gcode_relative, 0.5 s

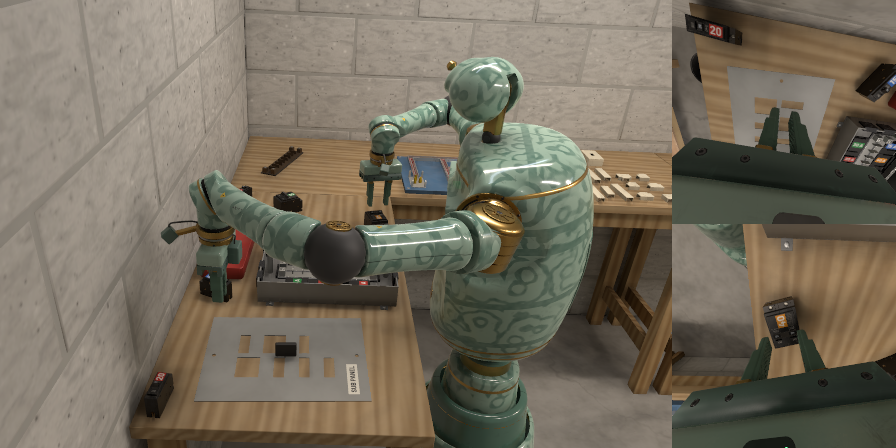R 340 -316 956, 1 0 -100, 89 45 0, 37. L 562 307 1013, 0 1 -100, 15 -99 -1, 15. Base. Camera 166 1155 1661, 17 -87 -47, -98 -22 4

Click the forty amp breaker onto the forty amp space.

T1 G91 G1 X-1.5 Y1.6 Z-38.0 A-0.2 B-0.4 C0.5 S68.3
